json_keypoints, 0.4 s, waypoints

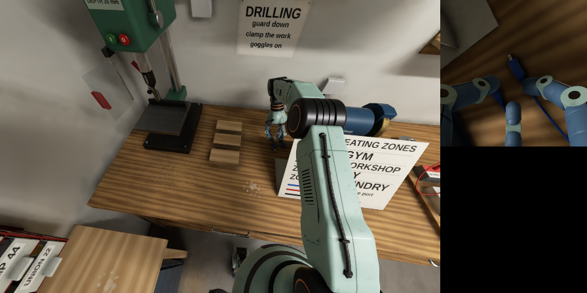R 567 -5 49, -41 -21 -89, 78 42 -46, 28, tips 0 -26 147, 17 10 146, -17 10 146. Base. Camera 41 219 675, 57 7 -82, 13 -99 0
{"arm": {"points": [616.5, 20.1, 155.7, 548.7, -14.7, 60.0, 586.0, 5.2, 38.2], "thumb": [0.0, -26.2, 146.6], "index": [17.0, 9.5, 146.3], "middle": [-17.1, 9.7, 146.5]}, "base": [0.0, 0.0, 0.000]}

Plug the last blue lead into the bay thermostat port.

{"arm": {"points": [602.8, 21.1, 124.2, 535.7, -14.5, 28.3, 572.4, 5.8, 6.7], "thumb": [0.0, -26.2, 146.5], "index": [16.9, 9.6, 146.2], "middle": [-17.9, 9.9, 146.5]}, "base": [0.2, 0.0, 0.000]}
